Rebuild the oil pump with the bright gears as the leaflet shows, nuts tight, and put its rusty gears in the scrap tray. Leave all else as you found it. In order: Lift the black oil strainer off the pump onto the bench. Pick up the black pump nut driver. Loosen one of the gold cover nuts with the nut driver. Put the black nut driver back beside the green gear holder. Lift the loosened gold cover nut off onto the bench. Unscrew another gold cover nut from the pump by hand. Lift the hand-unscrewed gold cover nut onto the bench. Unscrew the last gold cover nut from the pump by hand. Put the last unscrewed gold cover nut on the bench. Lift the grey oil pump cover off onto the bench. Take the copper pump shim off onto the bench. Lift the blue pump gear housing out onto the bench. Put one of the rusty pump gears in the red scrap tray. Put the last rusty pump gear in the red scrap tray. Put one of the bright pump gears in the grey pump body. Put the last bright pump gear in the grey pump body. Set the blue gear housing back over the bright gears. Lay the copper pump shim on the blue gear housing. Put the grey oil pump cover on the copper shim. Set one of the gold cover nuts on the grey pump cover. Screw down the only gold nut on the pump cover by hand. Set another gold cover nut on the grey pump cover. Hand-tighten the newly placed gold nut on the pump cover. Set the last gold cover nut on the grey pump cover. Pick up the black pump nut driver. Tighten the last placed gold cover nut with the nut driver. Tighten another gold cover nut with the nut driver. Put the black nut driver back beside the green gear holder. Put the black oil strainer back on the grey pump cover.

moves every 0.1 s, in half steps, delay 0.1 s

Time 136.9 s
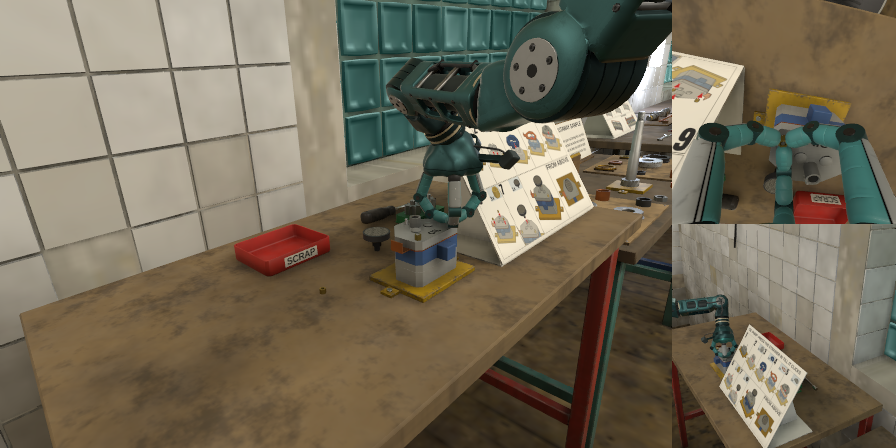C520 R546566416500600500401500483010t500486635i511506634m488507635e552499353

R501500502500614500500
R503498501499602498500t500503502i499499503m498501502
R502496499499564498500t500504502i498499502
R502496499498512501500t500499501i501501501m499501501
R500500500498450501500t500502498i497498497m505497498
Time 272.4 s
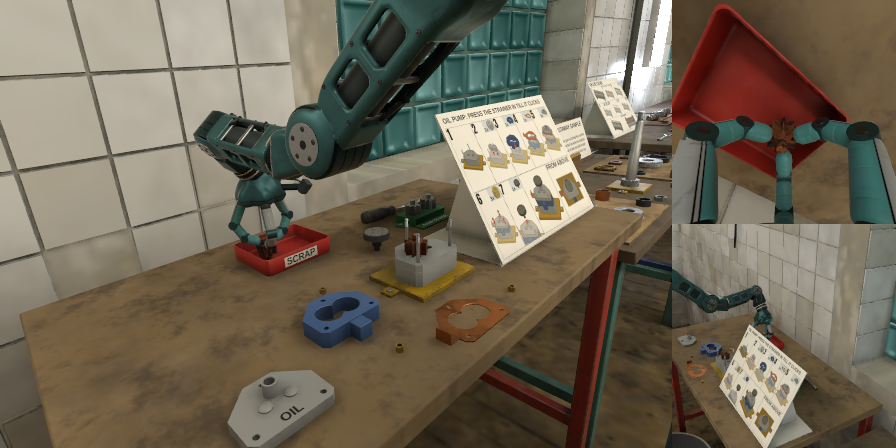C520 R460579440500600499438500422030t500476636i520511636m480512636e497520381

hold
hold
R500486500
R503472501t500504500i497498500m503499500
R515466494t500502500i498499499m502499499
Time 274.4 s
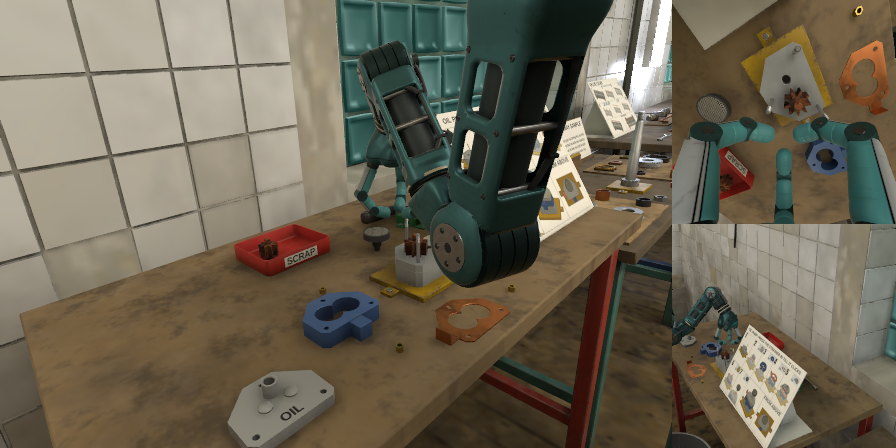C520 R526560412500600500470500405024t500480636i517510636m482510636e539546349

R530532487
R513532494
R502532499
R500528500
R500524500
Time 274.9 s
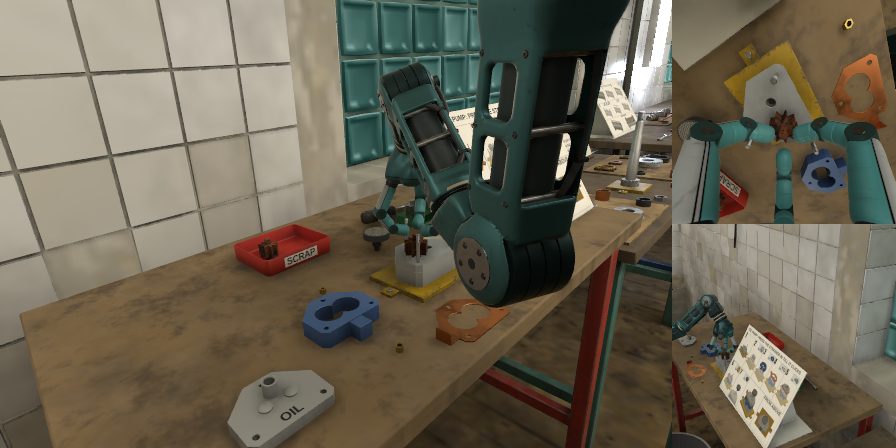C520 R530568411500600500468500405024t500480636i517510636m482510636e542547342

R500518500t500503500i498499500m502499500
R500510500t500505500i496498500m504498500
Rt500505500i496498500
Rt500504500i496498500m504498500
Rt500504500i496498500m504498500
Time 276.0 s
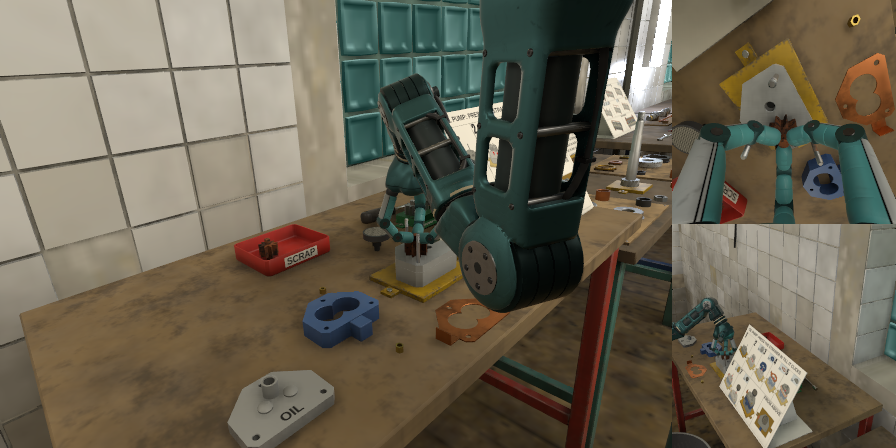C520 R530570411500600500468500405008t500488636i510506636m489506636e542547340

Ri490494493m510494493
hold
Rt500507496
hold
R500498500
R500486500
R500474500
R501464502
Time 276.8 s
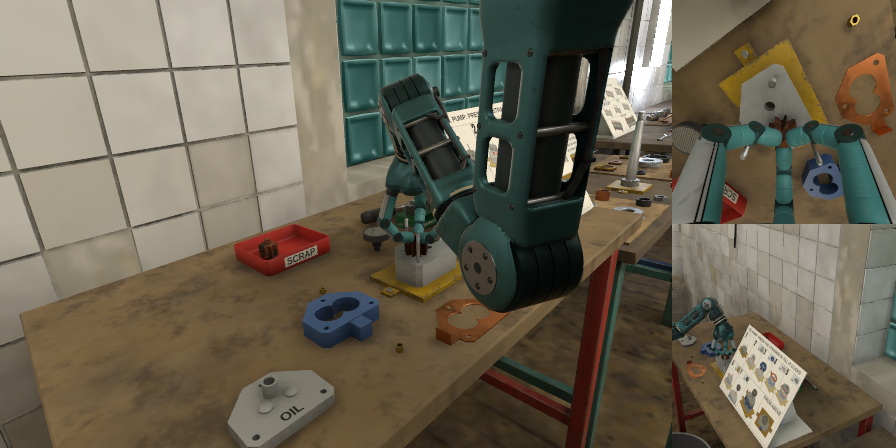C520 R530569411500600500468500405007t500488636i510506636m489506636e542547342

R500460500
R500456500
R498458501
R490460507500498500500
R478464515500494500500
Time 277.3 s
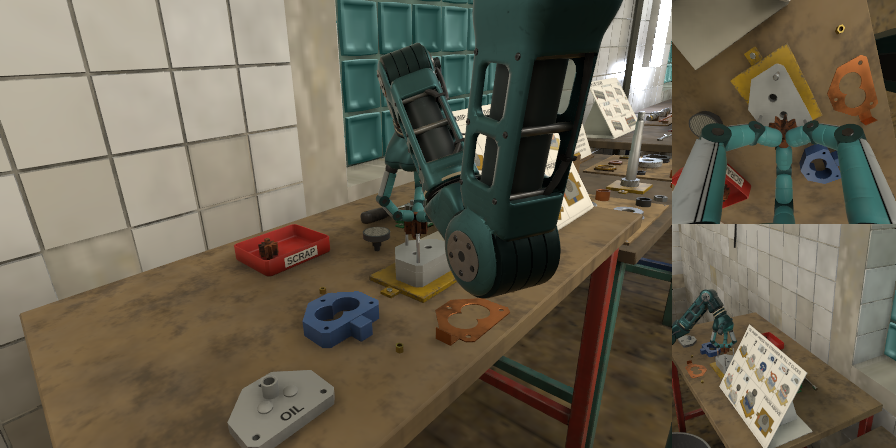C520 R530559411500600500468500405007t500488636i510506636m489506636e539546349

R456474532500490500500
R438490547500488500500
R421502558500490500500
R412510562
R410514563500500500500
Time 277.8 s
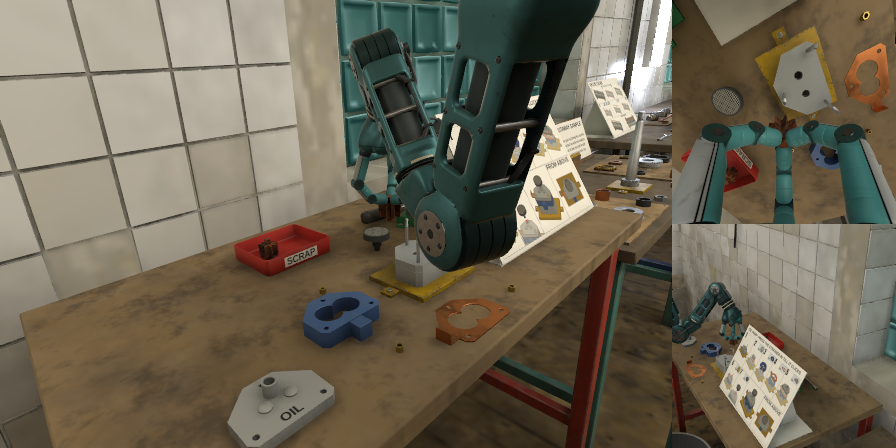C520 R516555421501600500476500403007t500488636i510506636m489506636e531543362

R410516563500506500500
R411518565501508502500
R411520565501510502500
R413522564501508502500
R415522563501508502500
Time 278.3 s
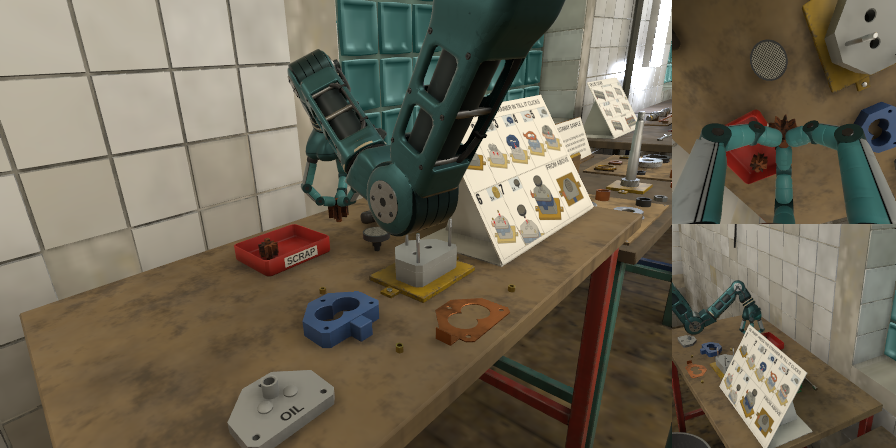C520 R493560438501600499470499404007t500488636i510506636m489506636e518534375

R422522556
R433522548
R448520538
R460520530
R476518519
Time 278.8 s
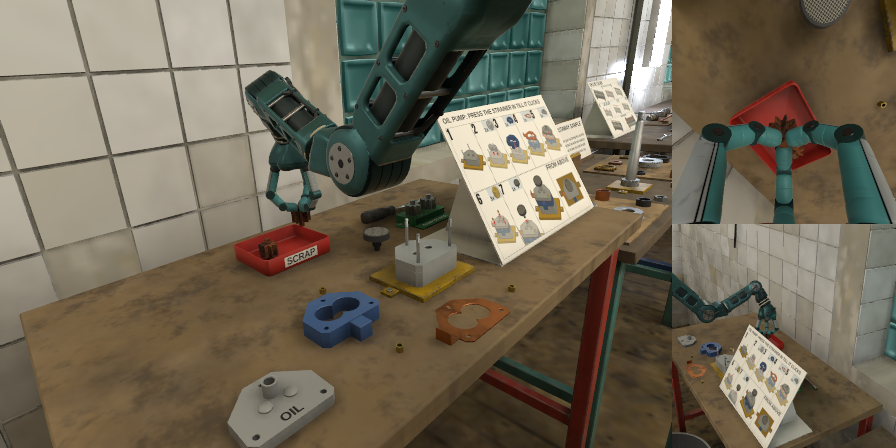C520 R476566450501600499468499405007t500488636i510506636m489506636e508525384

R490516510
R498510501
R500506500
Ri491494492m510493492
hold
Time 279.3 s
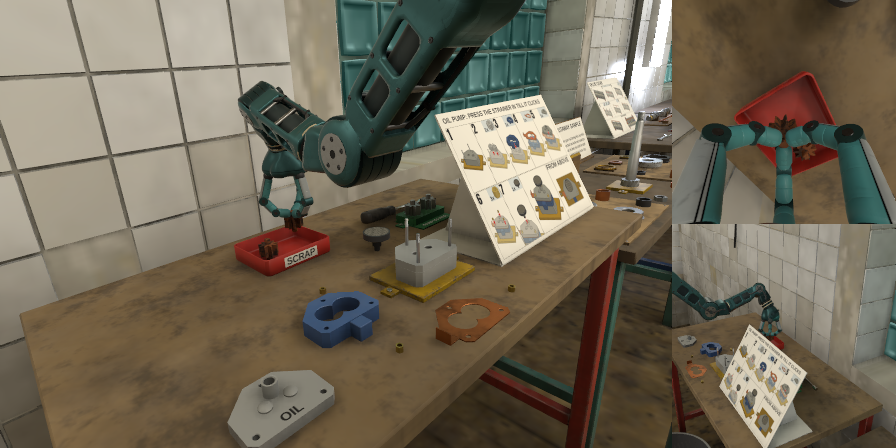C520 R473569452500600500468500405007t500488636i510506636m489506636e507524384

hold
R504508502
R504516502
R504528502
R503532501
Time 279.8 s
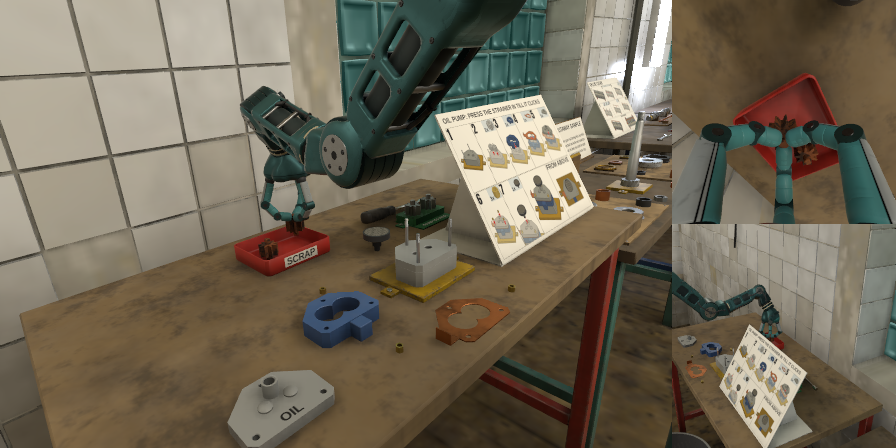C520 R474572453500600500468500405007t500488636i510506636m489506636e508525384

R502532499
R500526500
R500518500
R500512500
R500506500
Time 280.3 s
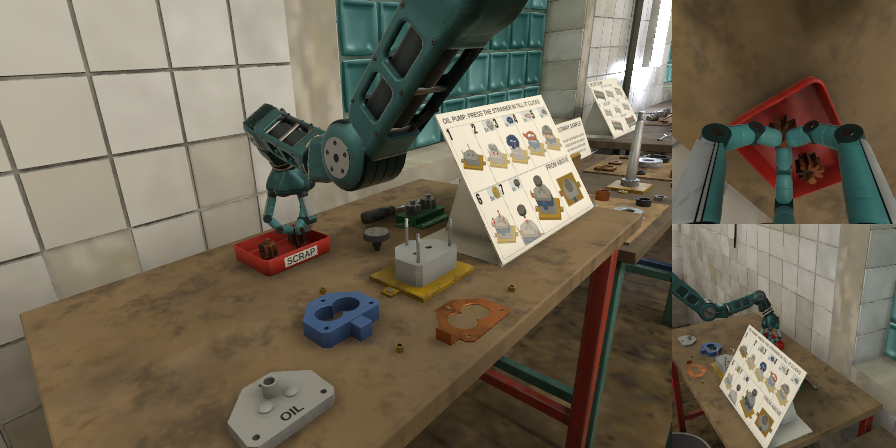C520 R474579453500600499468500405007t500488636i510506636m489506636e508526384

hold
hold
Rt500503498i495497496m505496496
R500502500t500500501i499500500m501500500
Rt500499500i501500500m499500500
Rt500498500i501501500m498501500
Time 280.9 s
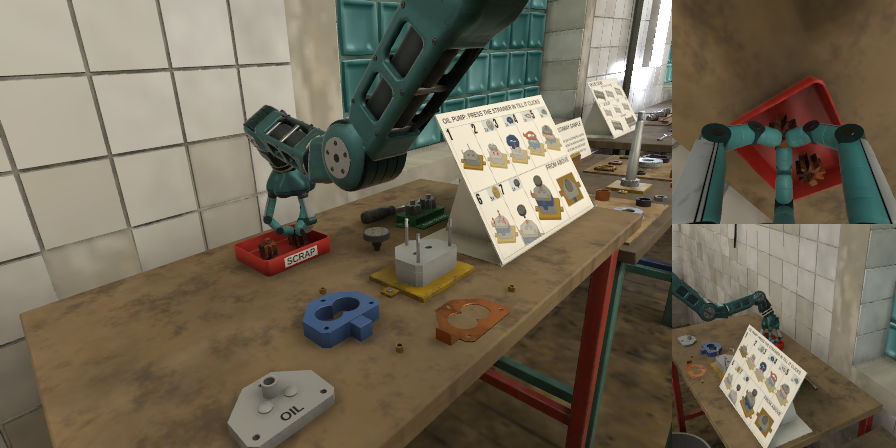C520 R474579453500600500468500405008t500488636i510506636m489506636e508526384

Rt500498500i502501500m498501500
Rt500497500i502501500m498501500
Rt500491500i509505500m492505500
Rt500487500i512507500m489507500
Rt500487501i511507501m488507501
Rt500491501i505503501
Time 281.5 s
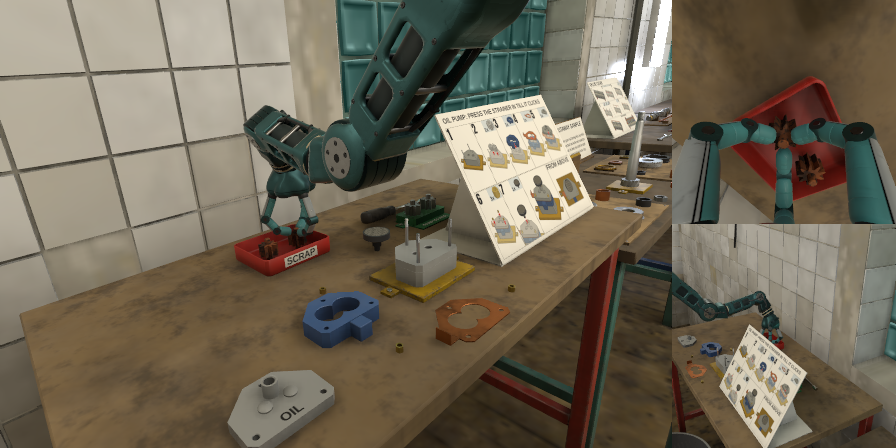C520 R474579452500600500468500405029t500476635i520511635m480511635e508526384

Rm497502501
Rt500503500i498499500m502499500
Rt500505500m504498500
hold
hold
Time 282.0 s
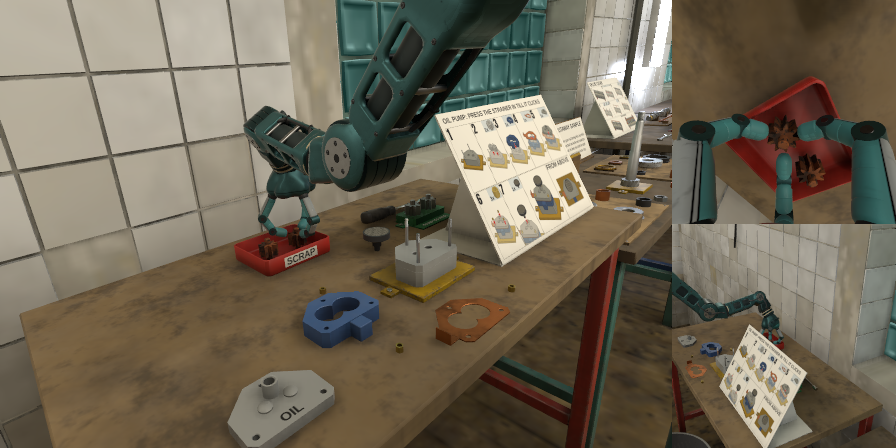C520 R474579452500600500468500405034t500474636i522512636m478513636e508526384

Rt500501500
Rt500499500
Rt500502498i496498498m504498498
Ri495497498m505497498
Rt500502499i496498498m504498498
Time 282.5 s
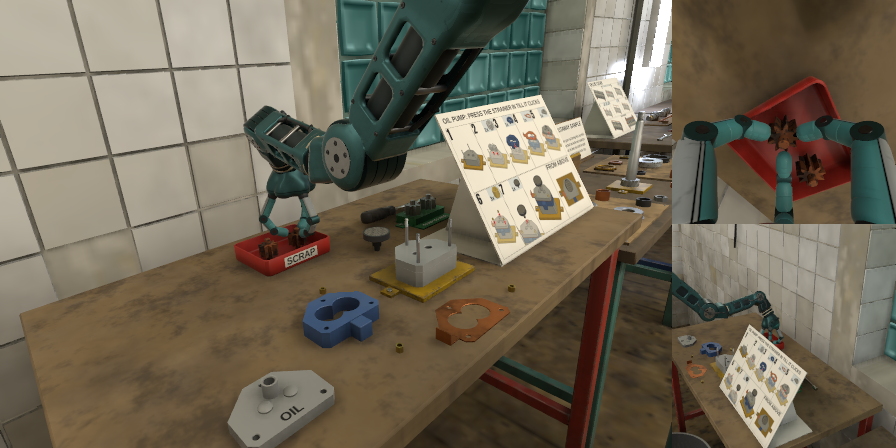C520 R474579453500600500468500405033t500475636i521512636m479512636e508526384

hold
R500494500t500503499i495497498m505497498
R500480500i496498498m504497498
R506470501500502500500t500504498i494497497m506496497
R518468505500504500500t500506497i492496496m508496496
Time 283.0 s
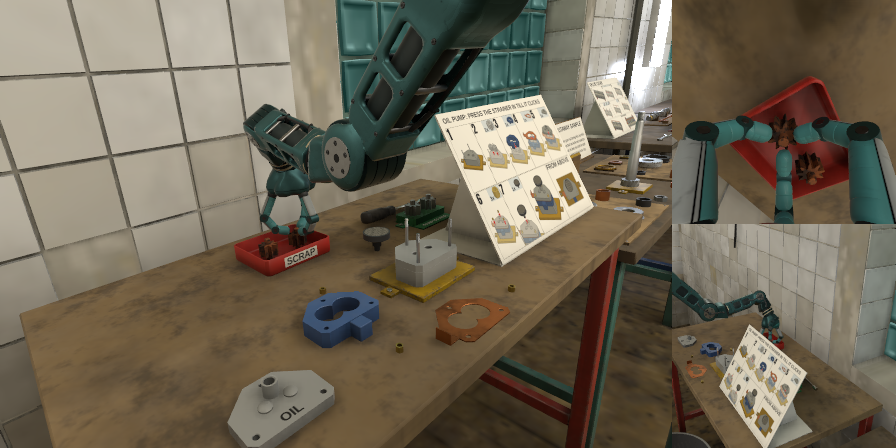C520 R474577453500600500468500405025t500477635i517510634m483510635e508525384

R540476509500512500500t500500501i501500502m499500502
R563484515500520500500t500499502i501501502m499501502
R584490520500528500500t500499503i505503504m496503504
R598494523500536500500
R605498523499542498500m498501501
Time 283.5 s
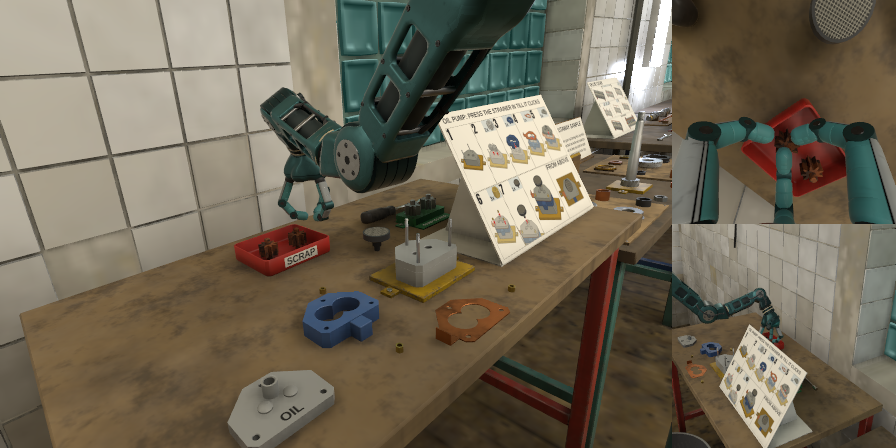C520 R489572456500600500453500412022t500479636i516510636m484509636e515528385

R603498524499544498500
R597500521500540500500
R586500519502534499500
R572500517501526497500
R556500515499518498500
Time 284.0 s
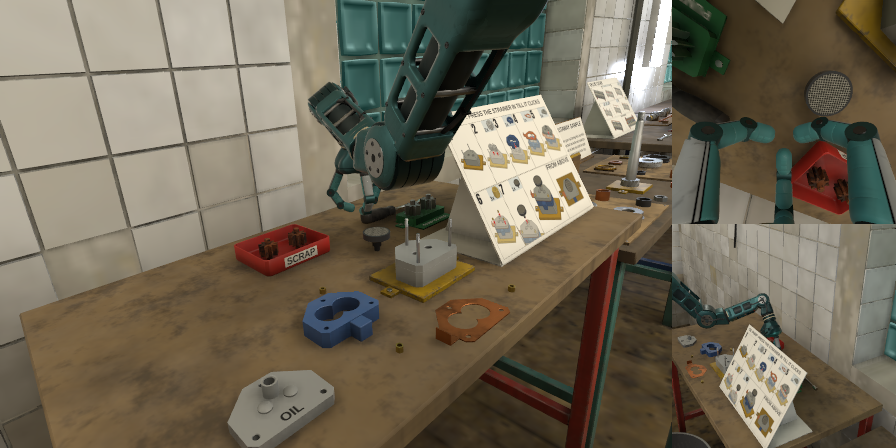C520 R513572461500600500426500433024t500480637i518510636m482510637e524528389

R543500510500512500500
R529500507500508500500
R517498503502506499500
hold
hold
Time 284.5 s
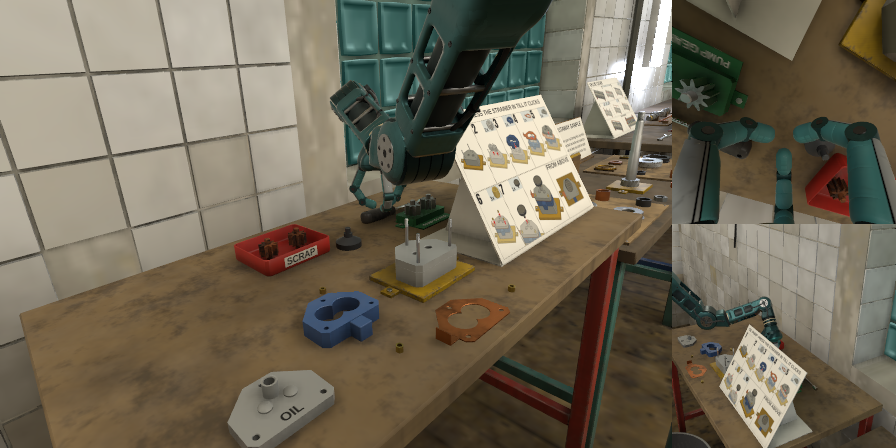C520 R522571463500600500420500440024t500480637i518510636m482510637e527527391

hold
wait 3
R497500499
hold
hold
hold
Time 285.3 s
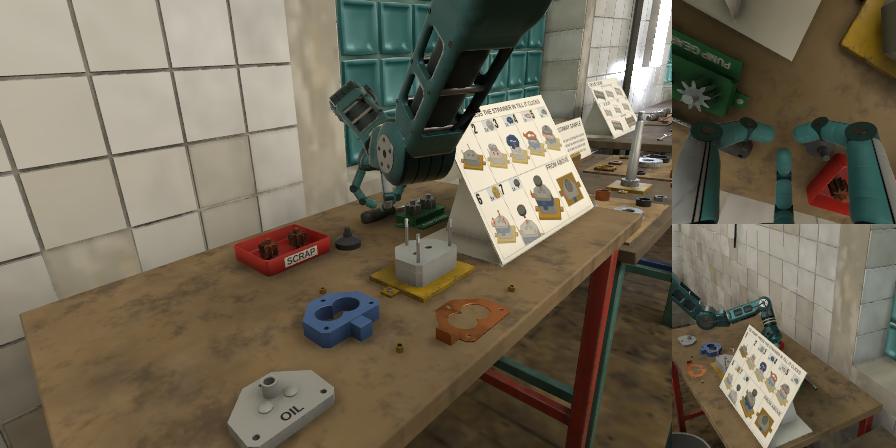C520 R521571463500600500420500440024t500480637i518510636m482510637e526527391

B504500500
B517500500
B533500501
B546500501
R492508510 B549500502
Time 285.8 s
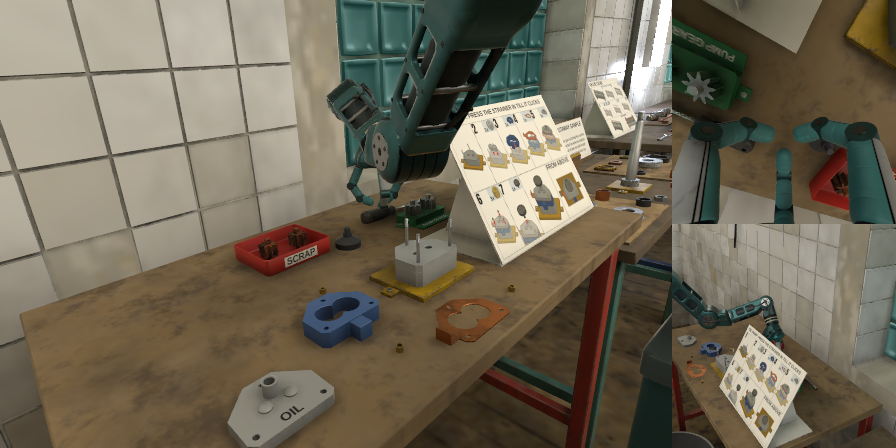C520 R517571469500600501420500440024t500480637i518510637m482510637e519527399

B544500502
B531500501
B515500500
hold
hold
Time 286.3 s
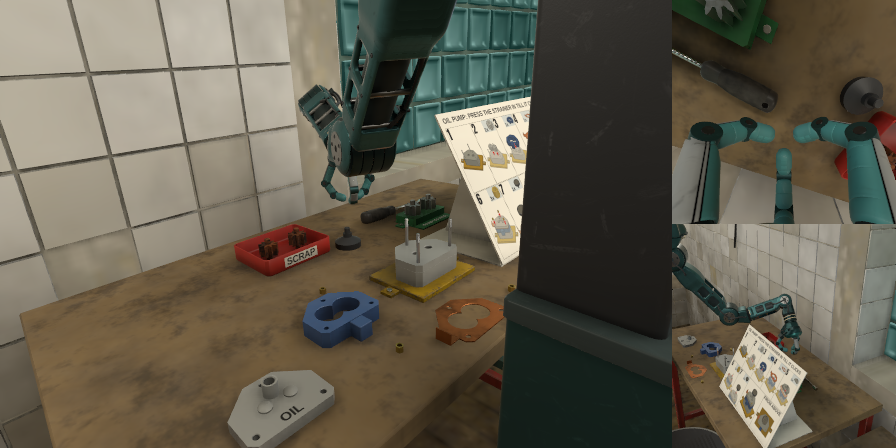C520 R505572483501600500420500440024t500480637i518510637m482510637e511527410

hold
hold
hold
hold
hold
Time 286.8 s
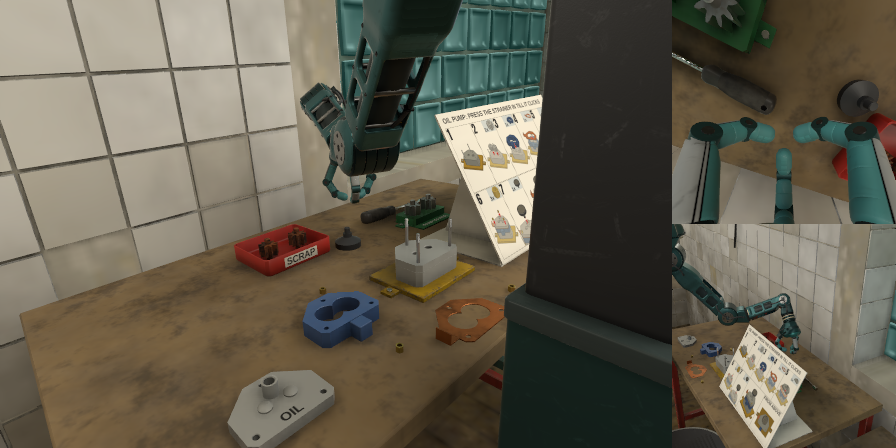C520 R505572483500600500420500440024t500480637i518510637m482510637e511527410

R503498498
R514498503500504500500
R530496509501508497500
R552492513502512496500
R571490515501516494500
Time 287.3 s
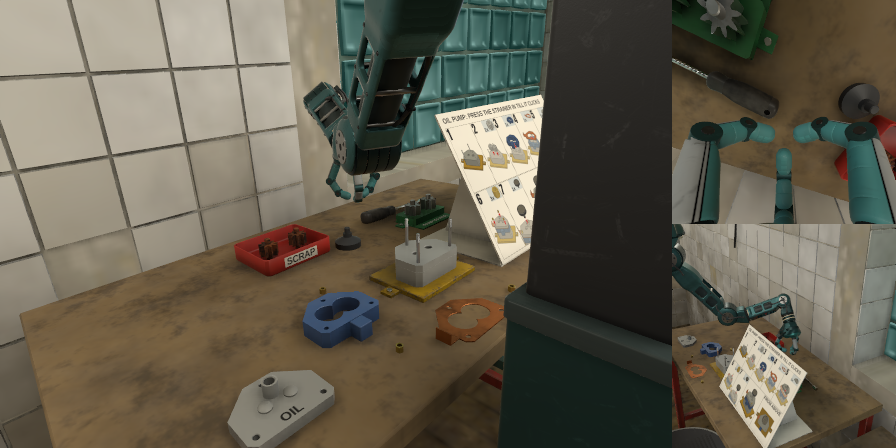C520 R510571483501600501418501443024t500480637i518510637m482510637e513527411

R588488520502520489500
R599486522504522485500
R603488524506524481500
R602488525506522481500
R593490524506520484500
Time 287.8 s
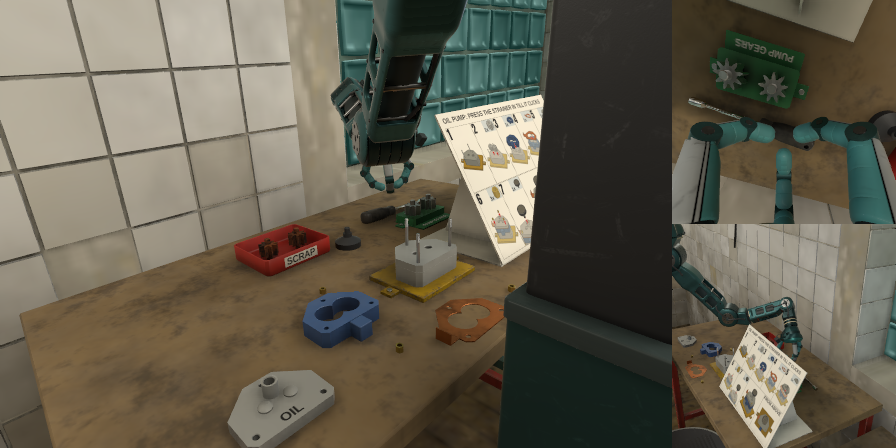C520 R534568489513599503410513459024t500480637i518510637m482510637e520524416

R583492519505518489500
R568500514505514494500
R551504511504510495500
R531510506502506496500
R514514503
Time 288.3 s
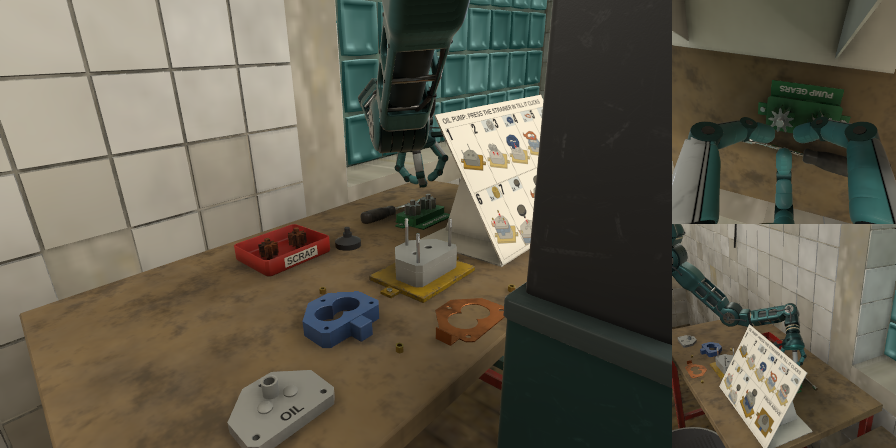C520 R552567493520598504406521471024t500480637i518510637m482510637e526521420

R504512502
R500506500
R500502500
hold
hold
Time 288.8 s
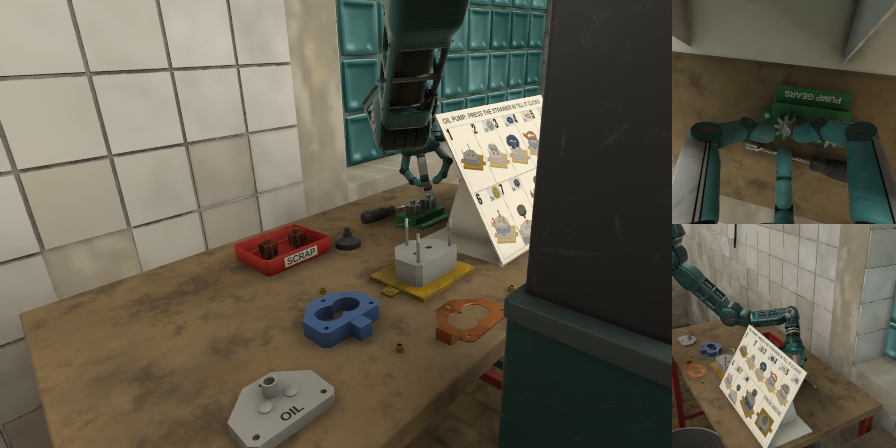C520 R553570493521598504406521472024t500480637i518510637m482510637e526521420

hold
R501510502
R501522502501500502500
R501530502
R500530500
R500524500
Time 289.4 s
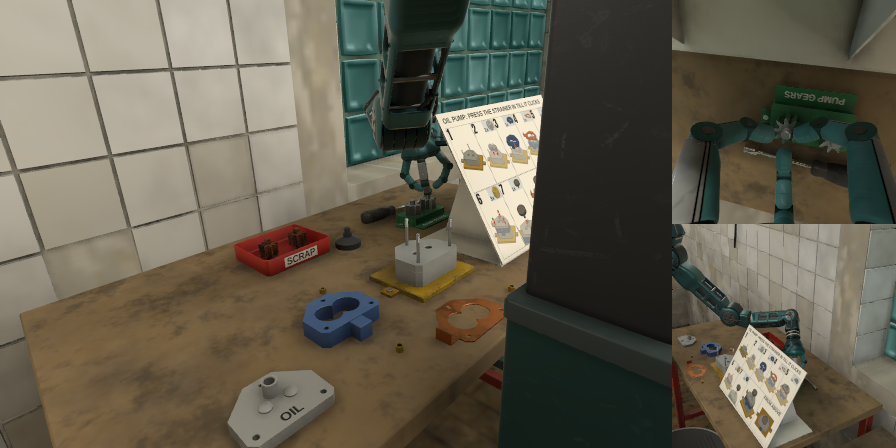C520 R553574493520598505406521472024t500480637i518510637m482510637e526520420

R500516500
R500508500
hold
hold
Rt500505500i496497500m504498500
hold
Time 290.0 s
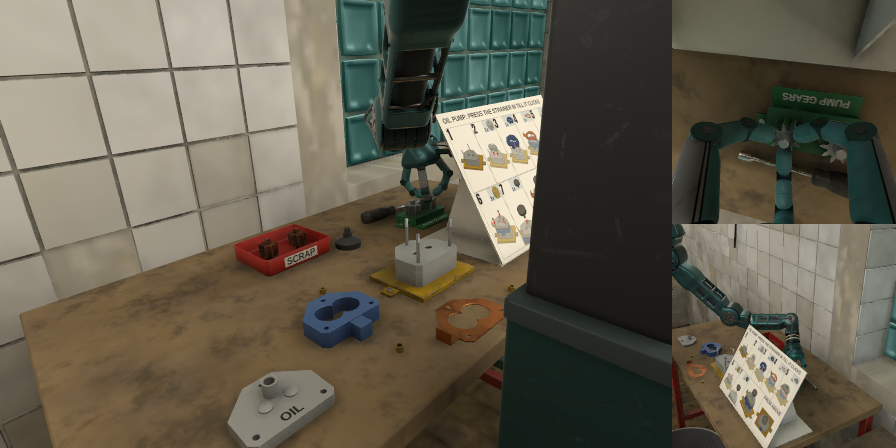C520 R553577493520598505406521472024t500480637i518510637m483510636e526520420

Rt500505500i496497500m504498500
Rt500504500i495497500m504498500
Rt500504500m504498500
Rt500504500i495497500m502499500
Rt500499500i495497500m499500500
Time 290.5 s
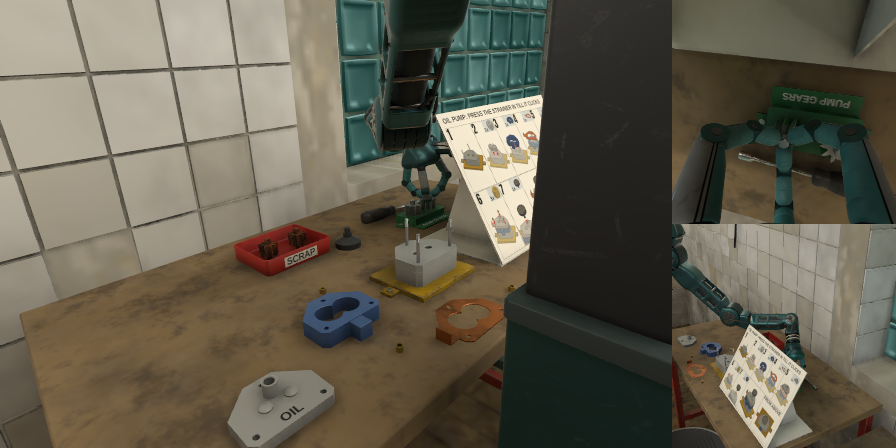C520 R553577493520598505406521472010t500487637i511506637m488507637e526520420

Rt500500499i499499499m501499499
R500502500t500504497i496498496m506497496
Rt500507496i493496494m509494494
hold
Rt500506496i493496494
Rm509494494
Ri492496494
hold
R500494500t500506496i492495493m510494493
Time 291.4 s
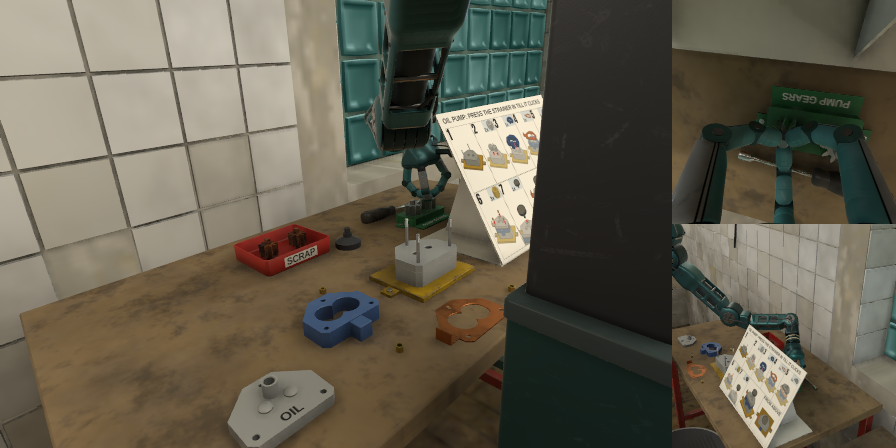C520 R553577493520598505406521472008t500488636i509505636m488507636e526520420

R500480500
R497464499i491495493m510493493
R494450495500498500500
R480442482500494500500t500507496i490495492m511493492
R462438465500490500500m512493491
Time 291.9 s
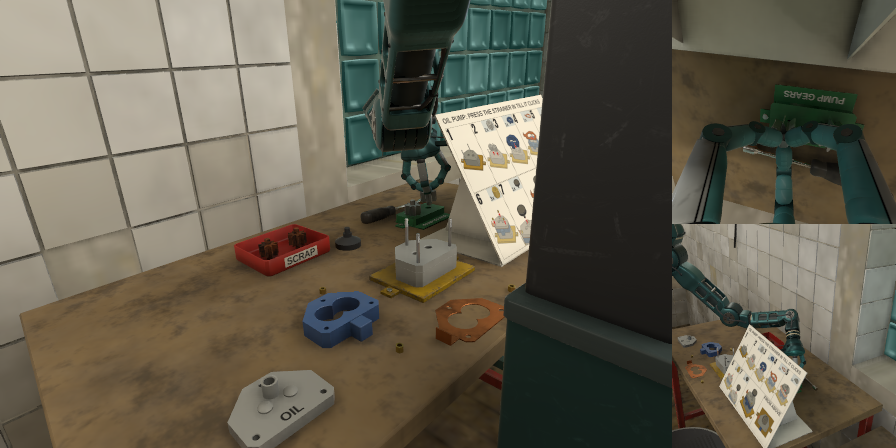C520 R552569493520598505406520471007t500489636i509505636m488507637e526522418

R442446450500484500500
R427460438498480501500i490495492
R418474430498474501500
R415482427501470502500
R415490427501468502500
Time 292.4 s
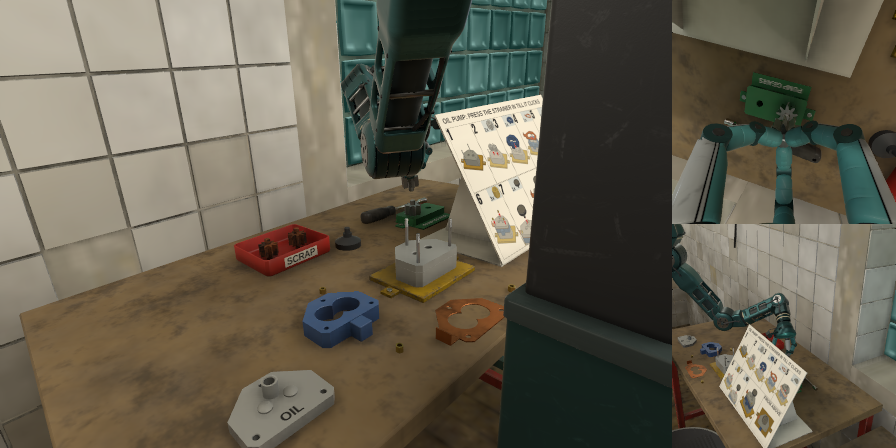C520 R536559479518598509413520455007t500489636i509505636m488507637e519533404

R415496427501468502500
R416500429500466500500
R416500429499466498500
R422498435497468499500
R431498441497472499500
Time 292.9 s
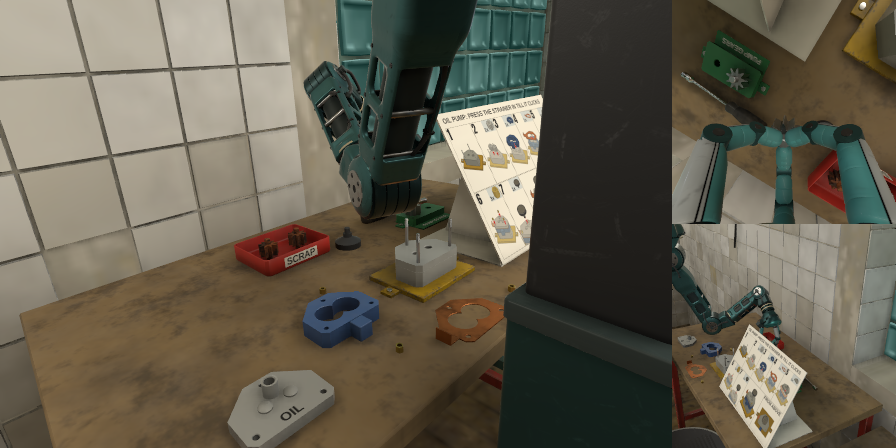C520 R514558461515598515429521433007t500489636i509505636m488507637e514540387

R442500450497478499500
R453500462499482498500
R464500471499486498500t500506496i489495491m512492490
R475500481
R487498487498496501500
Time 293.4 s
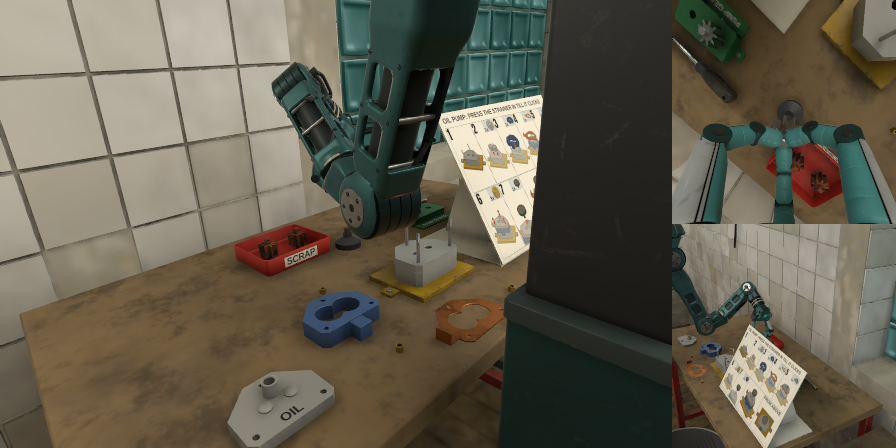C520 R501558450514598516442522421007t500489636i509505636m488507637e512542381

Ri489495492
Rt500506497i489495492
Ri489495492
R500500500i489495492
Ri489495491 B496500500
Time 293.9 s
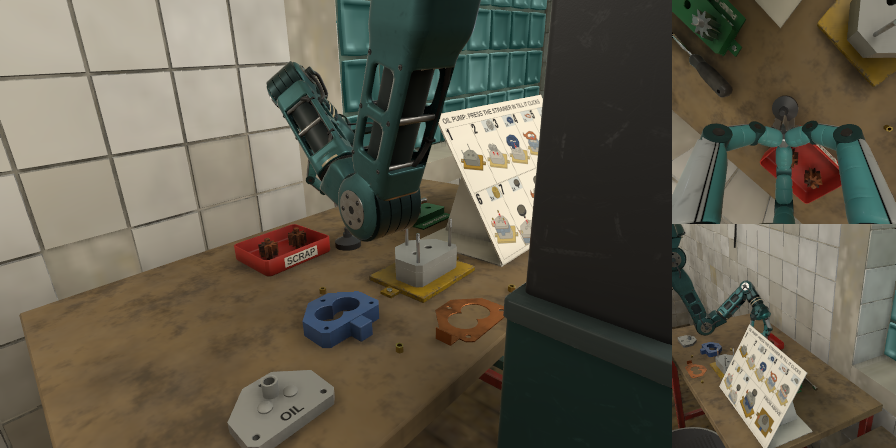C520 R500557449513598516443521421007t500489636i509505636m488507637e512542381

Ri489495491 B484500500
Ri489495491 B467500500
Ri489496491 B454500500
Ri489496491m512492489 B449500500
Ri489496491m512492489 B453500500
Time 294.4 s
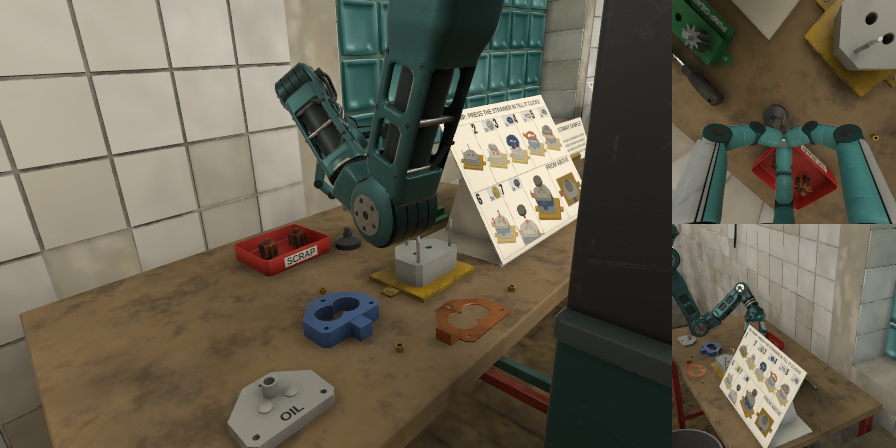C520 R509558439513598516443521421007t500489636i509505636m488507637e523542368

Ri489496491m512492489 B464500500
Ri489496491m512492489 B481500500
Ri489496491m512492489
Ri489496491m512492489
Ri489496491m512492489
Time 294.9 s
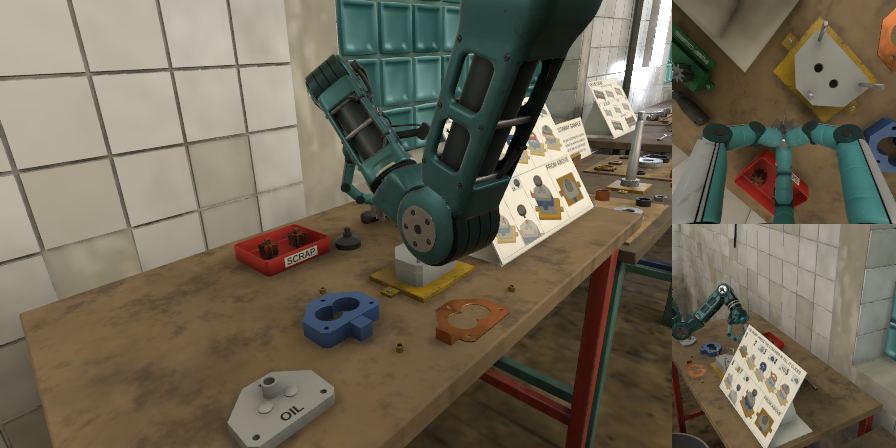C520 R517557429513598516443521421007t500489636i509505636m488507637e529542360

Ri489496491m512492489
Ri489496491m512492489
Ri489496491m512492489
Ri489496491m512492489
Ri489496491m512492489
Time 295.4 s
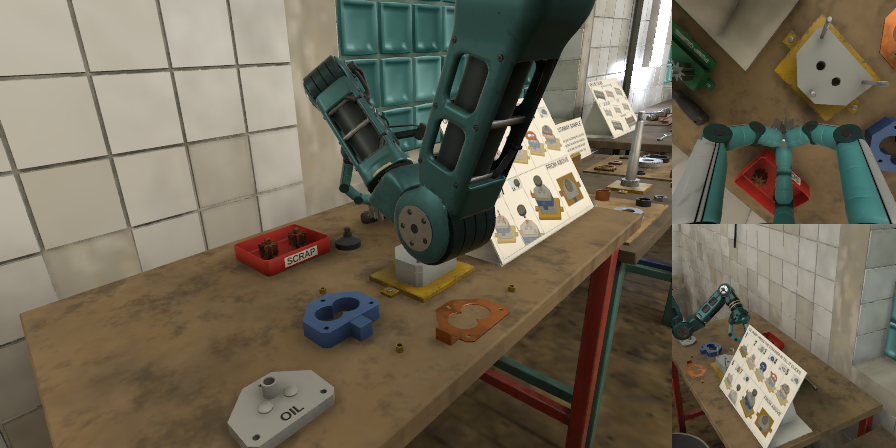C520 R517557429513598516443521421007t500489636i509505636m488507637e529542360

Ri489496491m512492489
Rt500505497i489496491m512492489
R505494497i489496491m513492489
R513482491500498500500i489496491m513492489
R526472482500492500500i489496491m513492489
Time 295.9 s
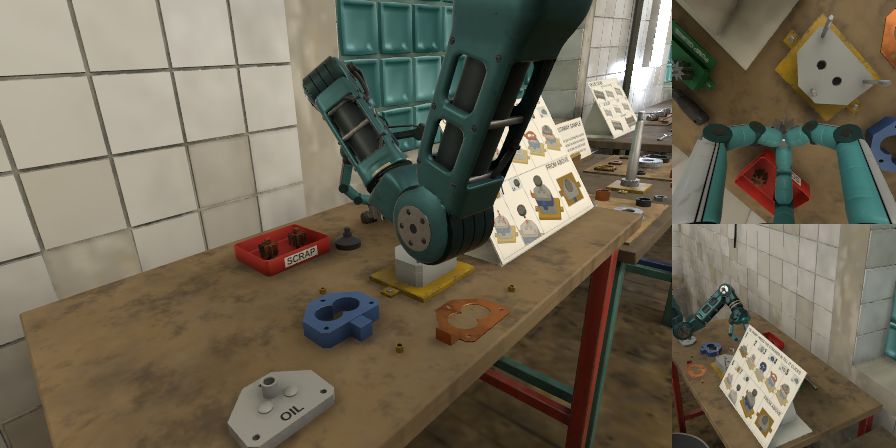C520 R517557429513598516443521421007t500489636i509505636m488507637e529542360

R547466470500484500500i489496491
R567468460500474500500i489496491m513492488
R580476451501466502500i489496491m513492488
R576494451501466502500i489496491m513492488
R556522465500474500500i489496491
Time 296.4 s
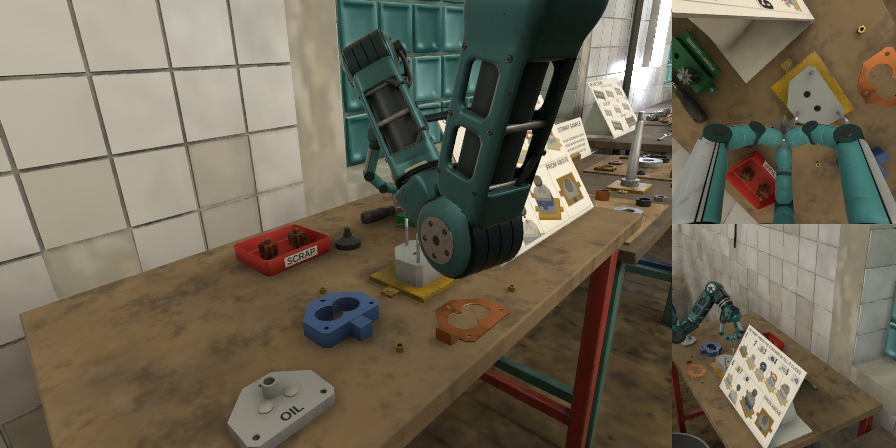C520 R532550420509598519460521411007t500489636i509505636m488507636e539546350

R530544480499484498500i489496491
R512550492i489496491
R503542498i489496491
R500532500i489496491
R500522500i489496491m513492488
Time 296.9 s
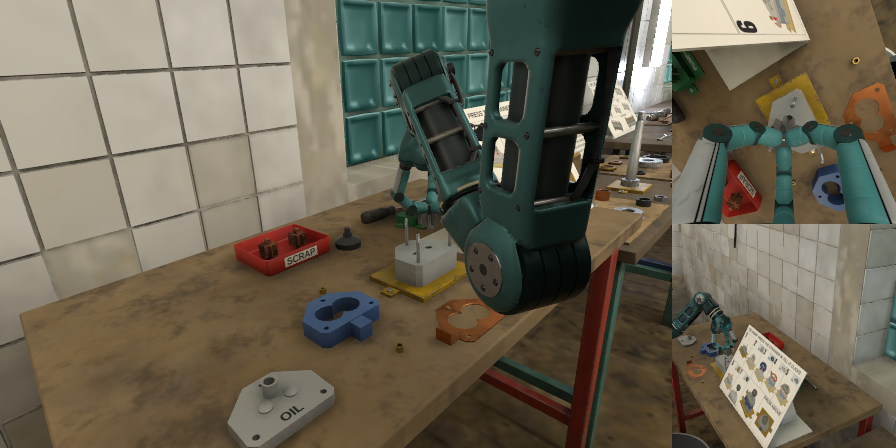C520 R537560416507598519469520407007t500489636i509505636m488507636e544547337

R500512500i489496491m513492488
R500504500i489496491m513492488
Ri489497491m513492488
R500500500i489497491m513492488
Ri489497491m513492488
Ri489497492
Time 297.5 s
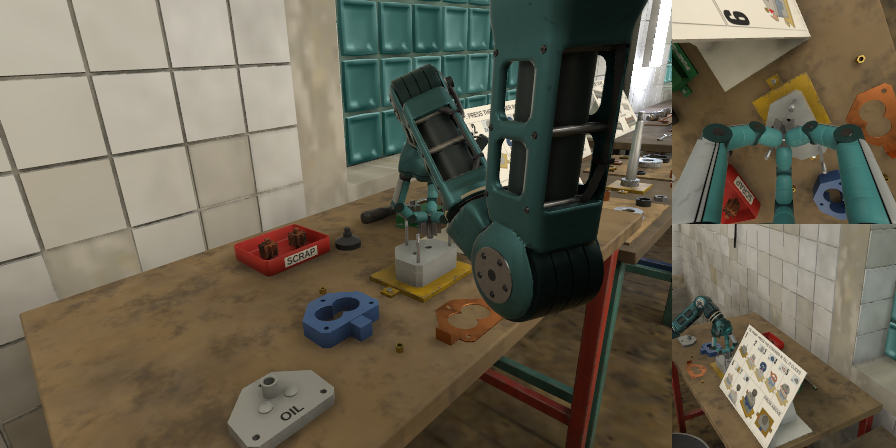C520 R537563416507598519469521407007t500489636i509505636m488507636e544547336

Ri489497492
Ri489497492
R500498500498500501500t500505498i489497492m513491488
R500498500495500503500i489497492m513491488
R498496501492500506500i489497492m513491488
R498496501490500507500i489497492m513491488
R499496503490500507500i489497492m513491488
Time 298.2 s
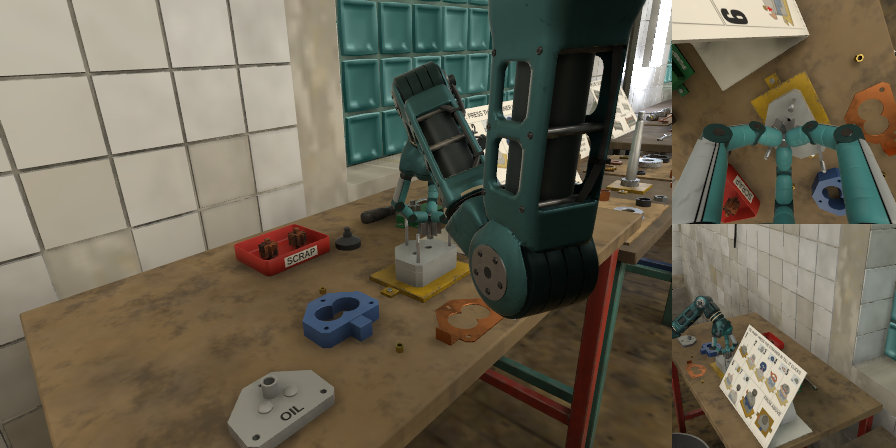C520 R537562416505599515469516406007t500489636i509505636m488507636e543547339

R501498502492500506500i489497492m513491488
Ri489497492m513491488
R500500500i489497492m513491488
Ri489497492m513491488
Ri489497492m513491488
R500500500i489497492m513491488
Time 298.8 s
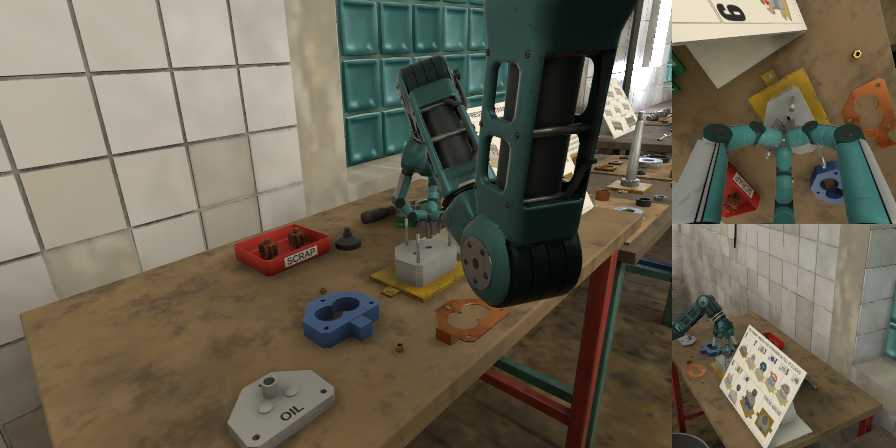C520 R537562416502599511468511406007t500489636i509505636m488507636e543547342

Ri489497492m513491488
Ri489497492m513491488
Ri489497492m513491488
Ri489497492m513491487
R499502498i489497492m513491487
R498508501501500502500i489497492m513491487
R498514501i489497492m513491488
R500518500i489497492m513491488
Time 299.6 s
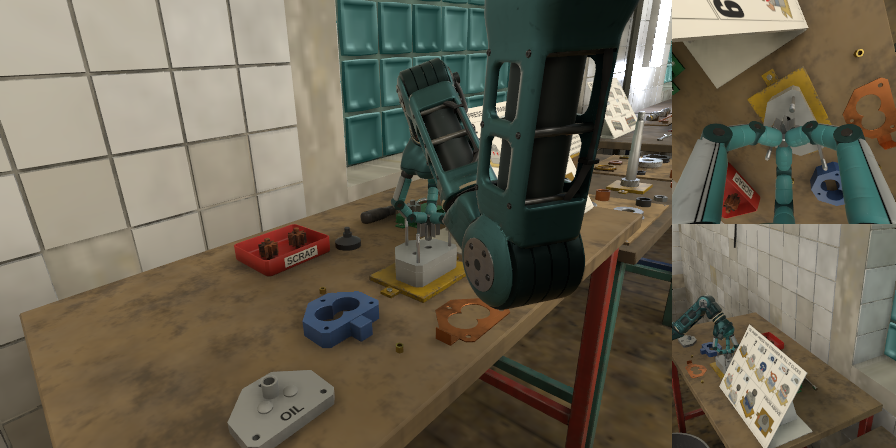C520 R537564416501599511468511406007t500489636i509505636m488507636e543547340

R499522498i489497492m513491488
R500520500i489497492m513491487
R500516500i489497492m513491487
R500512500i489497492m513491487
R500508500i489497492m513491488
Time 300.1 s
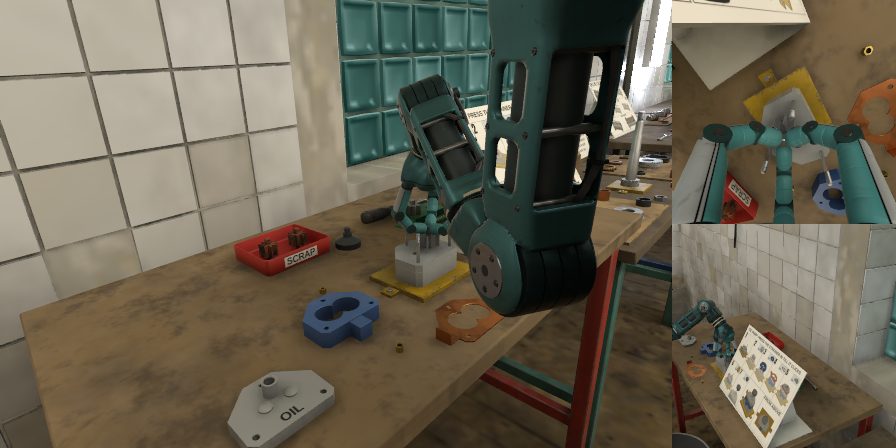C520 R537569416501599511468511406007t500489636i509505636m488507636e544547337

Ri489497492m513491488
Ri489497493m513491488
Ri489497493m513491488
Ri489497492m513491487
R500500500t500503499i493498496m508494493
Rt500501500i499500499m502499499
